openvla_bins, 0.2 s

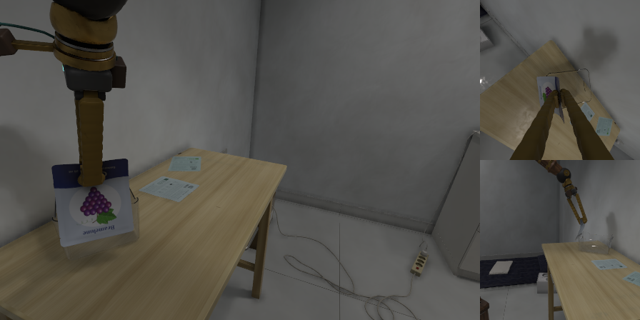R -280 21 460, -35 71 61, -49 -69 53, 1. Camera 395, 6 -93 -37

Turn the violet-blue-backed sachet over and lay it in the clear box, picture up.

110 134 158 115 130 120 0
